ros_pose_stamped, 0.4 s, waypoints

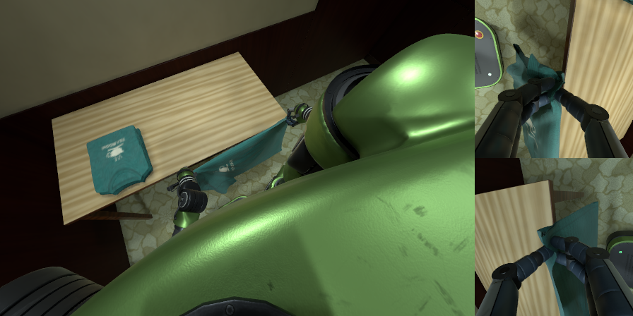R 363 -535 143, 41 -2 -91, -91 6 -41, 0, tips 0 -8 144, 12 4 146, -12 5 146. L 361 57 143, 41 -2 -91, 91 -7 41, 0, tips 0 4 146, 12 -7 148, -12 -9 147. Base. Camera 76 -30 865, 31 -19 -93, -52 -85 0
right_pose: {position: {x: 0.3628, y: -0.5352, z: 0.1432}, orientation: {x: -0.667, y: 0.715, z: -0.151, w: 0.147}}
right_gripper: {position: 0.0000}
right_thumb: {thumb_x: 0.0000, thumb_y: -0.0081, thumb_z: 0.1440}
right_index: {index_x: 0.0115, index_y: 0.0042, index_z: 0.1455}
right_middle: {middle_x: -0.0115, middle_y: 0.0047, middle_z: 0.1455}
left_pose: {position: {x: 0.3608, y: 0.0572, z: 0.1426}, orientation: {x: 0.716, y: 0.666, z: 0.147, w: 0.150}}
left_gripper: {position: 0.0000}
left_thumb: {thumb_x: 0.0000, thumb_y: 0.0045, thumb_z: 0.1462}
left_index: {index_x: 0.0115, index_y: -0.0070, index_z: 0.1476}
left_middle: {middle_x: -0.0115, middle_y: -0.0088, middle_z: 0.1471}
base: {forward: 0.0000, left: 0.0000, turn_left: 0.000}

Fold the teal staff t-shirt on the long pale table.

right_pose: {position: {x: 0.3625, y: -0.5347, z: 0.1437}, orientation: {x: -0.667, y: 0.715, z: -0.151, w: 0.146}}
right_thumb: {thumb_x: 0.0000, thumb_y: 0.0180, thumb_z: 0.1275}
right_index: {index_x: 0.0115, index_y: -0.0162, index_z: 0.1340}
right_middle: {middle_x: -0.0115, middle_y: -0.0161, middle_z: 0.1338}
left_pose: {position: {x: 0.3609, y: 0.0568, z: 0.1429}, orientation: {x: 0.716, y: 0.666, z: 0.146, w: 0.150}}
left_thumb: {thumb_x: 0.0000, thumb_y: -0.0263, thumb_z: 0.1258}
left_index: {index_x: 0.0115, index_y: 0.0186, index_z: 0.1340}
left_middle: {middle_x: -0.0115, middle_y: 0.0157, middle_z: 0.1345}
base: {forward: 0.0993, left: 0.0000, turn_left: 0.000}
